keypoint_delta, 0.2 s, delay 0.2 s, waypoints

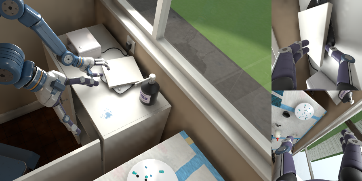R -97 586 415, 67 74 8, 20 -29 94, 126, tips 0 -75 146, 12 74 147, -12 74 147. L -88 991 941, 76 60 26, -57 80 -20, 43, tips 0 32 146, 12 -28 146, -12 -29 147. Camera 1401, 7 77 63, 100 -9 0

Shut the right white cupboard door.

R499500500502498500502497500t500500500i500500500m500500500 L488491496498503500503496501t500501499i500497500m500498500
